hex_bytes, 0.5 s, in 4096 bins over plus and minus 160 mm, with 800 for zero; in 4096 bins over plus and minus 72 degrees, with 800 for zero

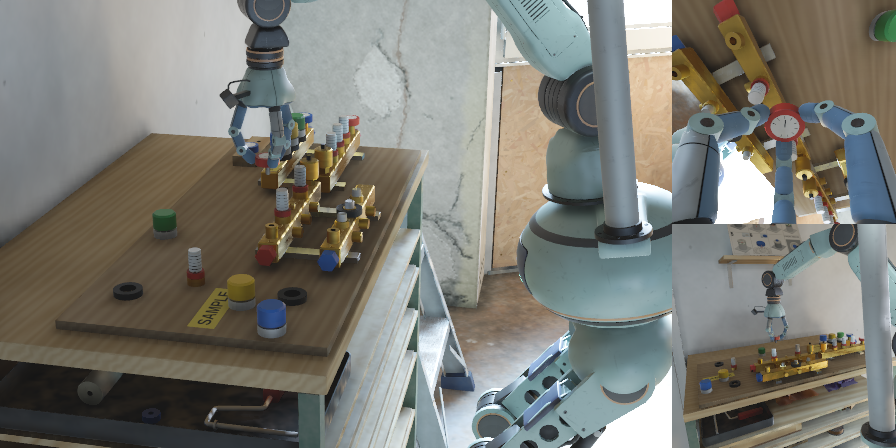R -114 536 1656, 0 100 0, -40 0 92, 33, tips 0 -24 146, 22 12 146, -22 13 146. Base. Camera 700, 0 37 93, 100 0 0

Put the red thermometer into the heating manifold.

94E3F19C6800800800DE6800800800800800800800800800800800800
